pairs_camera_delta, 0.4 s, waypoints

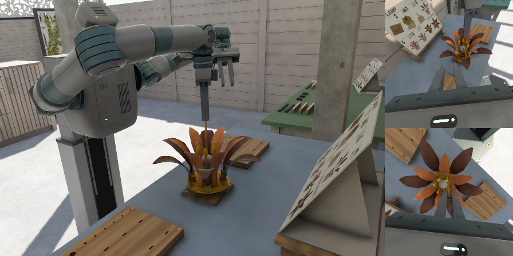R 45 -40 979, 6 94 34, 6 -35 94, 12. L 142 -182 1162, 6 89 -45, -100 6 0, 26. Base. Camera 578, -5 -94 -34

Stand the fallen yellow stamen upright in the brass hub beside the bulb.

R: position x=+3 y=+64 z=+24 rotation rx=+0.1 ry=+0.1 rz=-0.1 grip=-12 | base forward=+0 left=+0 turn_left=+0.0
